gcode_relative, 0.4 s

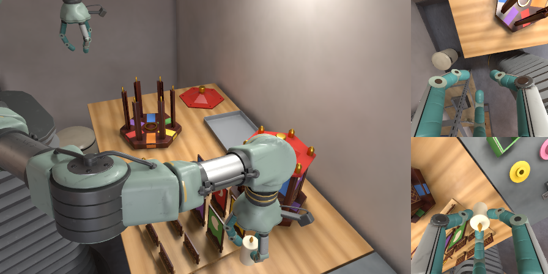R 374 -653 135, 1 0 -100, -100 0 -1, 30, tips 0 -22 146, 20 12 146, -21 12 146. L 450 220 283, 0 0 -100, 0 -100 0, 43, tips 0 30 147, 25 -15 147, -25 -15 147. Base. Camera 10 -865 713, 57 57 -60, 73 -68 4

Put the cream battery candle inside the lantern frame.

T1 G91 G1 X-51.4 Y33.5 Z10.1 A0.1 B0.1 C-0.1 S15.8
T1 M100 (middle) -1.0 0.6 1.0
T2 G91 G1 X0.6 Y-0.3 Z-0.2 A0.0 B0.0 C0.0 S43.6
